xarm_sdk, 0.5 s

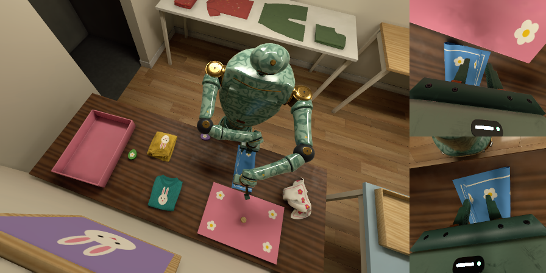R 332 90 38, 0 0 -100, -10 99 0, 36. L 563 100 68, -1 0 -100, 9 -100 0, 37. Base. Camera 821 -85 1124, -41 -10 -90, -32 95 5
right.set_servo_cartesian([331.7, 89.8, 38.1, -179.8, -0.1, -174.0])
right.set_gripper_position(275)
left.set_servo_cartesian([562.7, 100.0, 67.7, 179.9, 0.3, 5.3])
left.set_gripper_position(283)
base.move(0.0, 0.0, 0.0)

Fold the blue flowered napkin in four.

right.set_servo_cartesian([343.6, 96.9, 17.3, -179.9, 0.1, -174.0])
left.set_servo_cartesian([541.9, 126.6, 110.4, 179.9, 0.2, 4.3])
left.set_gripper_position(306)
base.move(0.0, 0.2, 0.0)
